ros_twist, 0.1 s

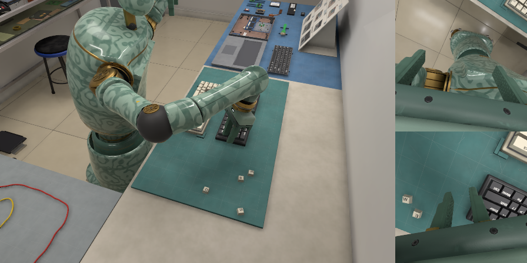R 534 -326 78, -24 -8 -97, -37 93 2, 27. L 301 176 292, 0 0 -100, 0 -100 0, 110. Base. Camera 479 -936 697, -5 71 -70, 100 7 0

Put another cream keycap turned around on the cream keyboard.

right_twist: {linear: {x: 0.073, y: -0.254, z: -0.003}, angular: {x: -0.01, y: 0.03, z: -0.93}}
right_gripper: {position: 0.027}
left_twist: {linear: {x: 0.000, y: 0.000, z: 0.000}, angular: {x: 0.00, y: 0.00, z: 0.00}}
left_gripper: {position: 0.110}
cmd_vel: {linear: {x: 0.000, y: 0.000}, angular: {z: 0.00}}
